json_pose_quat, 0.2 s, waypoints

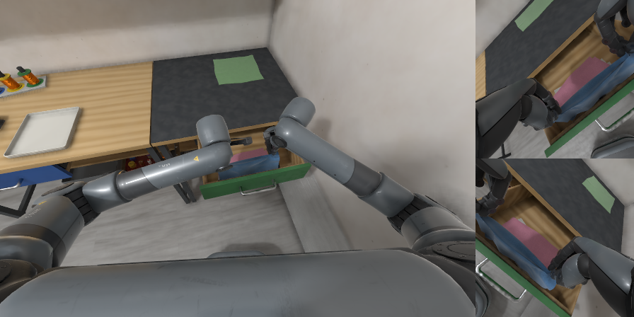R 495 -156 838, -31 -9 -95, 91 25 -32, 0, tips 15 47 121, 24 56 125, 6 60 122, -14 43 56. L 457 31 837, -31 -3 -95, -95 -10 31, 0, tips 14 -49 120, 24 -53 124, 6 -59 122, -14 -43 56. Base. Head -3 57. Camera 120 -4 1391, 54 -3 -84, -5 -100 0
{"right": {"position": [0.495, -0.156, 0.838], "rotation": [0.097, -0.599, -0.784, 0.132], "gripper": 0.000, "thumb": [0.015, 0.047, 0.121], "index": [0.024, 0.056, 0.125], "middle": [0.006, 0.060, 0.122], "ring": [-0.014, 0.043, 0.056]}, "left": {"position": [0.457, 0.031, 0.837], "rotation": [0.114, 0.734, -0.661, -0.107], "gripper": 0.000, "thumb": [0.014, -0.049, 0.120], "index": [0.024, -0.053, 0.124], "middle": [0.006, -0.059, 0.122], "ring": [-0.014, -0.043, 0.056]}, "base": [0.000, 0.000, 0.000], "head": [-0.051, 1.000]}

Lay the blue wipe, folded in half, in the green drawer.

{"right": {"position": [0.501, -0.155, 0.826], "rotation": [0.084, -0.601, -0.787, 0.113], "thumb": [0.020, 0.069, 0.109], "index": [0.023, 0.038, 0.117], "middle": [0.006, 0.054, 0.120], "ring": [-0.013, 0.043, 0.056]}, "left": {"position": [0.463, 0.033, 0.825], "rotation": [0.097, 0.737, -0.663, -0.093], "thumb": [0.021, -0.068, 0.109], "index": [0.023, -0.040, 0.117], "middle": [0.006, -0.052, 0.119], "ring": [-0.013, -0.043, 0.056]}}
